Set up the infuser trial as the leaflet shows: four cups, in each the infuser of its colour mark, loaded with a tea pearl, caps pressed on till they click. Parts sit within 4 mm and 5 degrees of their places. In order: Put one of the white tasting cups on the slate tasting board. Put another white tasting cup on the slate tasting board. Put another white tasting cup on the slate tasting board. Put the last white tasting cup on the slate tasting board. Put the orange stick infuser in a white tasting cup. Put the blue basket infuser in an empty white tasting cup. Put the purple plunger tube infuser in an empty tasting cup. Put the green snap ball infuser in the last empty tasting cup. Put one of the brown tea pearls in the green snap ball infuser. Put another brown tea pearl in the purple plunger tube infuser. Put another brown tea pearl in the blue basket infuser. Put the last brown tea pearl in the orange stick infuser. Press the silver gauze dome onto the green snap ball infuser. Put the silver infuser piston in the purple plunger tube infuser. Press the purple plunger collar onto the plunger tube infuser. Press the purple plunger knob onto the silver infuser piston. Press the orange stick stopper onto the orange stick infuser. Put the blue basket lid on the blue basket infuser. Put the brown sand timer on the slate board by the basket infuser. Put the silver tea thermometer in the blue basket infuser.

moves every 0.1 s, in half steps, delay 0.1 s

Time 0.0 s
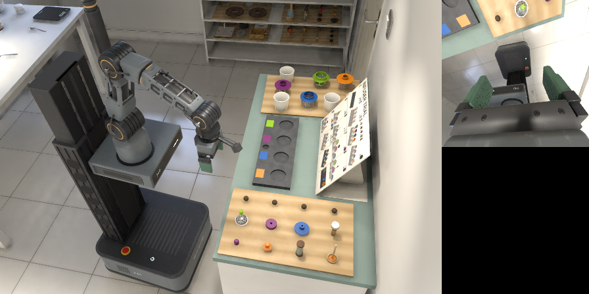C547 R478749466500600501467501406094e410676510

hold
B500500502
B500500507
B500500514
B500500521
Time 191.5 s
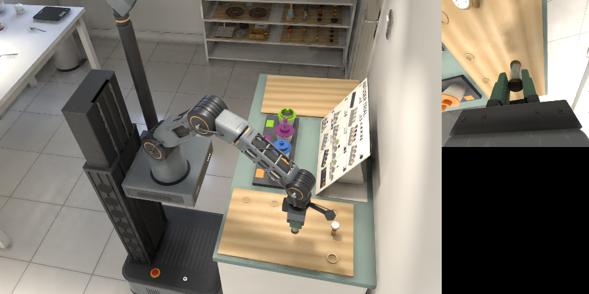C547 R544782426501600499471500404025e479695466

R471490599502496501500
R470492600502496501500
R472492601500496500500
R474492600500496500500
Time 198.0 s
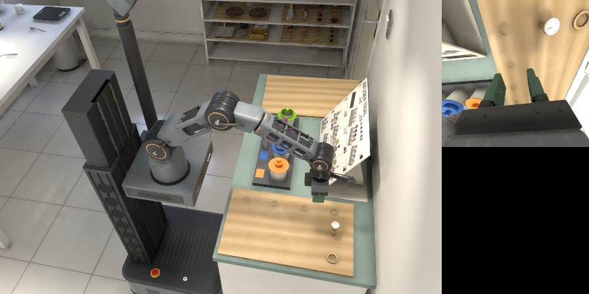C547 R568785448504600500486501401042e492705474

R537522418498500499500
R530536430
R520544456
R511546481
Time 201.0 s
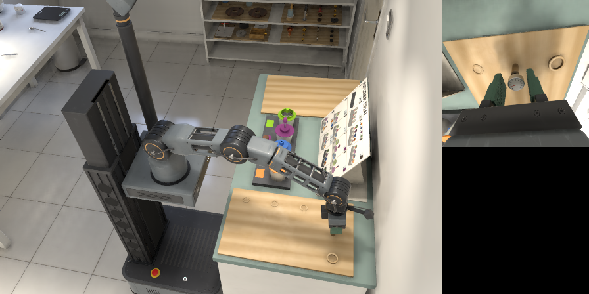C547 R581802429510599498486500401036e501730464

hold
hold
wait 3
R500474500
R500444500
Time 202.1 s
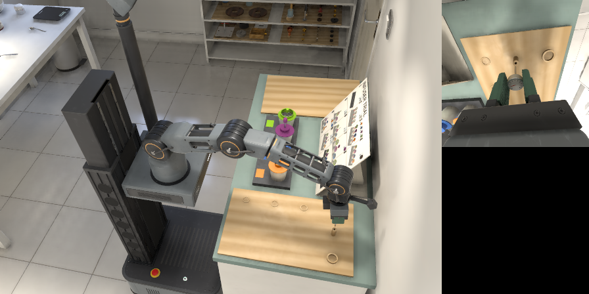C547 R580786430511599498486500401027e499722465

R467452577
R464474589
R461486595
R461490596
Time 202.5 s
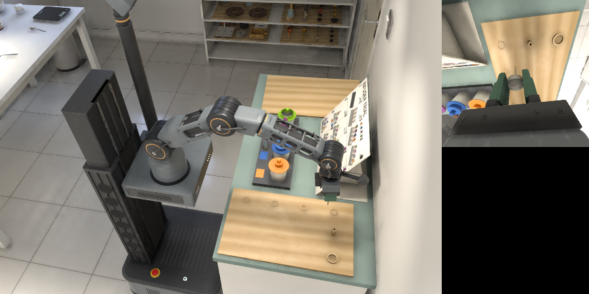C547 R574775445511599498486499401027e492704474

R461490596
R461490595
R461490595
R461492595
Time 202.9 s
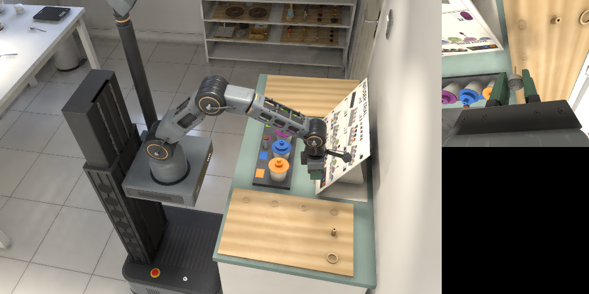C547 R566773464511599498486499401027e483693484

R461492595
R462490597
R462490597
R461490596
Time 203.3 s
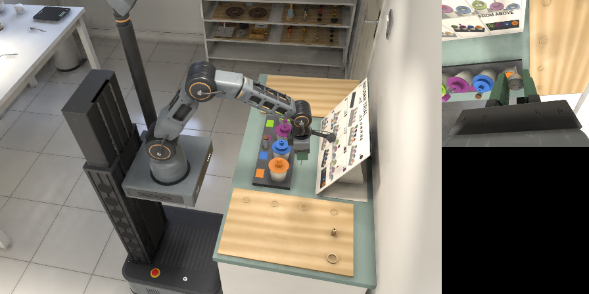C547 R556771488510599498486499401027e475686493

R461490595
R462492593
R466498585
R471508573
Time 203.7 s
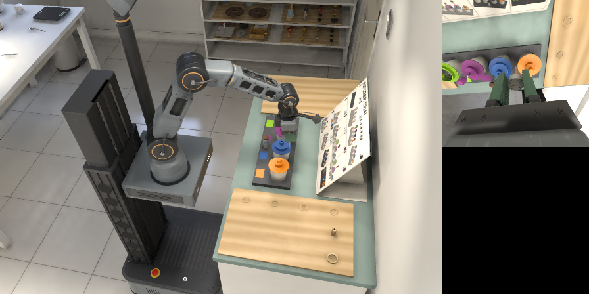C547 R548769508510599498486499401027e468682499

R481520551503500499500
R491528529
R495520511
hold
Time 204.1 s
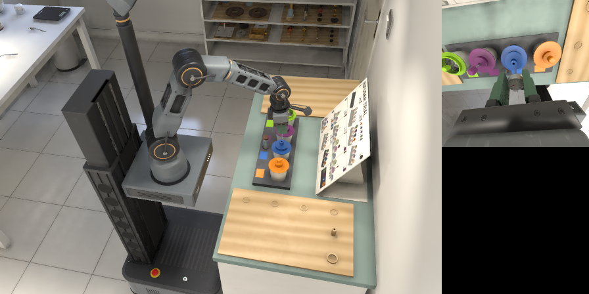C547 R543772520511599498486500401027e466682503

R500500500
hold
hold
hold
R504506502497500501500
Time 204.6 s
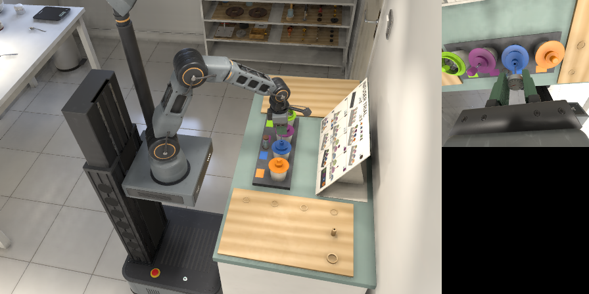C547 R543774521511599499486500401027e467682503

R507516503495500502500
R507532503
R502544501
R498550499
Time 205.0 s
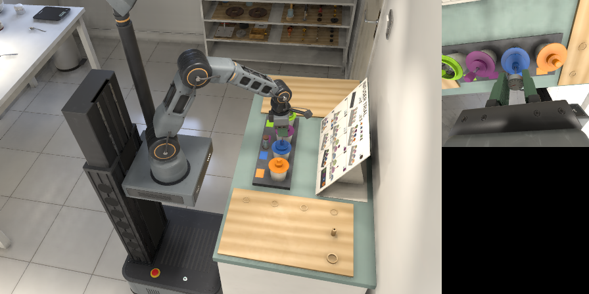C547 R544779521510599496486498401027e470683505

R500550500
R500542500
R500532500
R500518500
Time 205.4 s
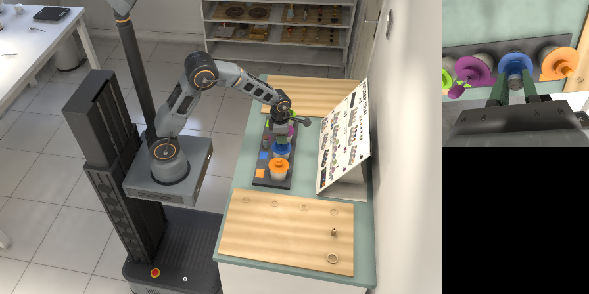C547 R544789521510599496486498401027e475687506

hold
hold
R500500500499500502514
R500500500499500502509
hold
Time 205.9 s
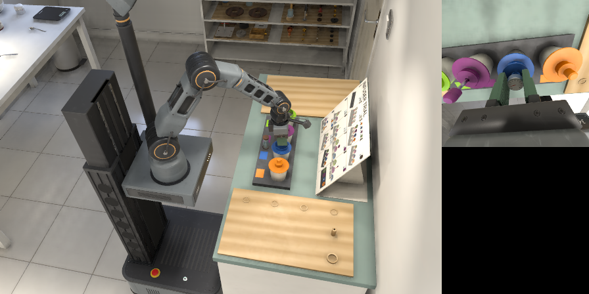C547 R544790521510599496486498401027e476687506

hold
hold
hold
R500486500503500499500
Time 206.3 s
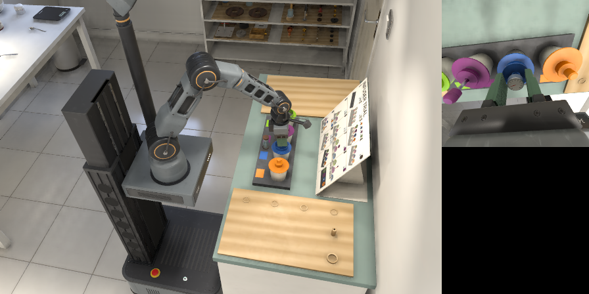C547 R544790521509600496486497401036e476687506

R497460501
R480444504504500502500
R450446513503500503500
R426456517502500505540
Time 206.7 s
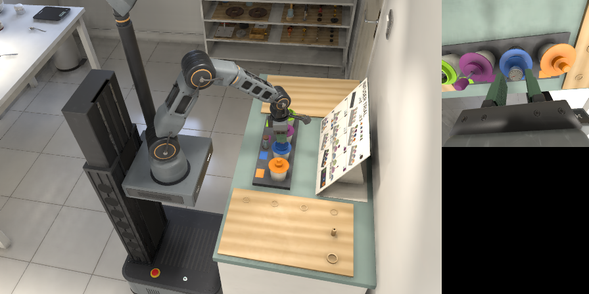C547 R543784521509600498486499401036e471684505

R414462520501500507540
R414470520502500510540
R419476518502500510540
R429482516501500507536
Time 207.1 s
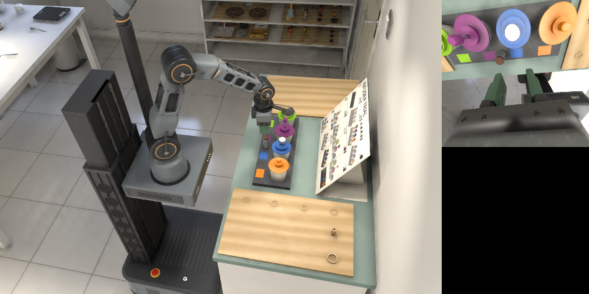C547 R527775525505600499486500401039e456678503

R441492513500500504500
R461500509500500504500
R483502503
hold
